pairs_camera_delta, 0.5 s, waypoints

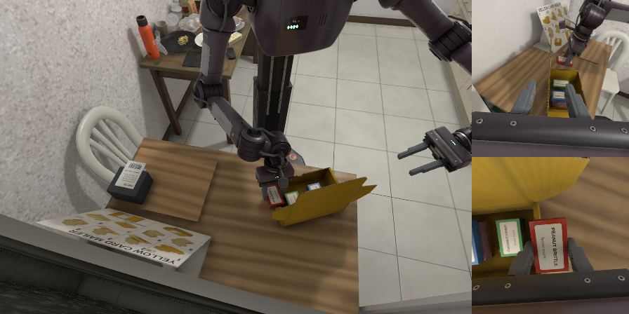R 126 127 850, 5 77 64, -98 17 -13, 49. L 472 17 689, -89 41 22, -23 -80 55, 44. Base. Camera 906, -5 -55 -83

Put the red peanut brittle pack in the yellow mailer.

R: position x=+85 y=+13 z=+36 rotation rx=+8.4 ry=+0.6 rz=-1.4 grip=-11 | L: position x=+1 y=+0 z=+0 | base forward=+0 left=+0 turn_left=+0.0
